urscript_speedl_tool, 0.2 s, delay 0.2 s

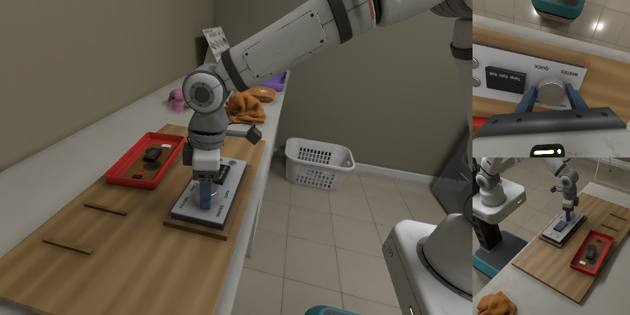R -39 342 407, 0 100 0, 7 0 -100, 59. Camera 1258, 4 52 85, 100 -7 0

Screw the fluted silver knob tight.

speedl(in_tool([-0.001, 0.000, 0.000, -0.01, 0.00, -2.10]), a=5)
rq_move(118)
